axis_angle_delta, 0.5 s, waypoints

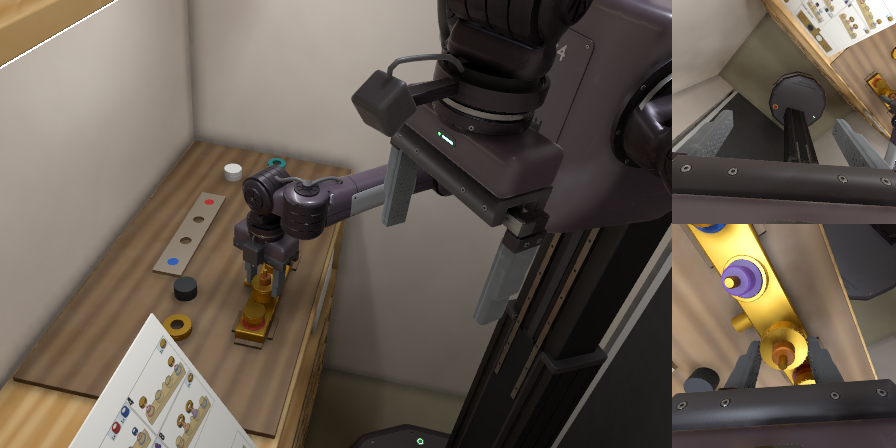R 370 -229 71, 0 0 -100, -62 79 0, 49. L 353 230 532, 0 0 -100, 19 -98 0, 110. Base. Camera 564 512 809, -31 -73 -61, -94 31 11

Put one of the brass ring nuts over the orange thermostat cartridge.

right position: 0.0 0.0 -0.1; rotation: 0.00 0.00 -1.00 65.1; gripper: 5.9
left position: 0.1 0.0 0.0
base: 0.0 0.0 0.0
